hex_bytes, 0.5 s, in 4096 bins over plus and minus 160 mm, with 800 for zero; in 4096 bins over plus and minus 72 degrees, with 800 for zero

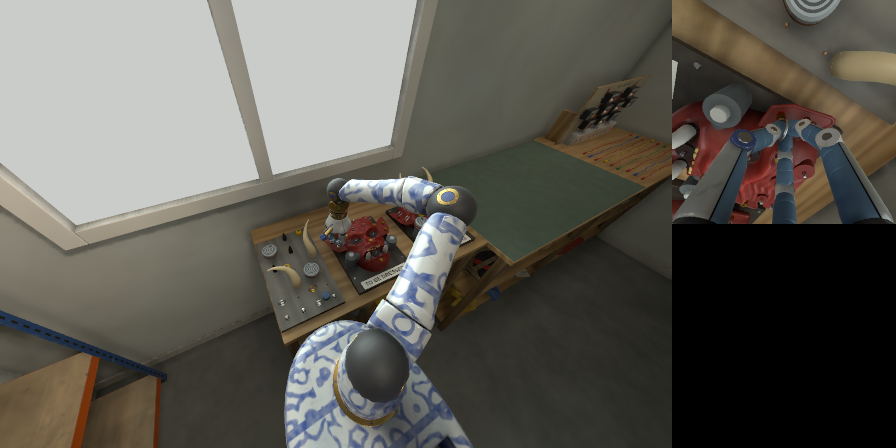R 8 677 554, 0 100 1, -44 -1 90, 0, tips 0 -5 147, 7 5 147, -6 5 147. Base. Camera 1612, 0 72 69, 100 0 0

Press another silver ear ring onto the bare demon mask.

8057FE83D800800800FFF800800800800800800800800800800800800
